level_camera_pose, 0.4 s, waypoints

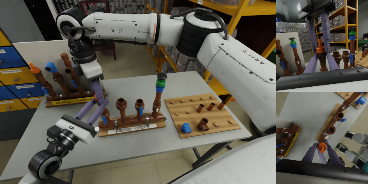R -159 349 328, -1 100 0, 55 1 -83, 49. L -157 383 331, 40 0 91, 91 0 -40, 38. Base. Head -24 45. Camera 606, 0 71 71, 100 0 0
R460587332499600500555501417049 L461596333540500591591500460038 B500500500 E500500

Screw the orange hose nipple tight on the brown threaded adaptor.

R460587332500600500587500450049 L461596333541500591591500459000 E501500
